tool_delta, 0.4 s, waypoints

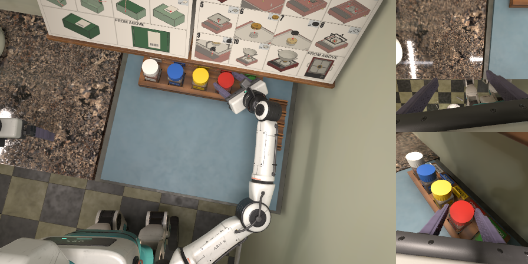R 107 1030 342, -40 70 59, 83 1 56, 69. L -500 880 120, 0 100 0, 100 0 -2, 128. Base. Camera 1158, 1 99 15, 100 -1 0

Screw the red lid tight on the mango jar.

R500499500506500492500 L500500500 B500500500
